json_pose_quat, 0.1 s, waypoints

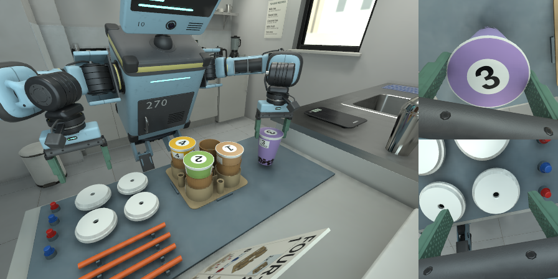R 380 -356 139, 0 0 -100, -5 -100 0, 94. L 521 210 141, 0 1 -100, -54 -84 0, 88. Base. Camera 883 -322 446, -71 51 -48, 58 82 1
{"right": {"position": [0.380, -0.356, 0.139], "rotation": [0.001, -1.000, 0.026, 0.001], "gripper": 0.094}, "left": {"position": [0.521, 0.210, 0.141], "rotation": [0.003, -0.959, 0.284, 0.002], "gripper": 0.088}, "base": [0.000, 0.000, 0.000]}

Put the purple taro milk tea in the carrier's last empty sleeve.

{"right": {"rotation": [-0.001, -1.000, 0.026, 0.000]}, "left": {"position": [0.514, 0.200, 0.188], "rotation": [0.003, -0.959, 0.284, 0.000], "gripper": 0.079}}
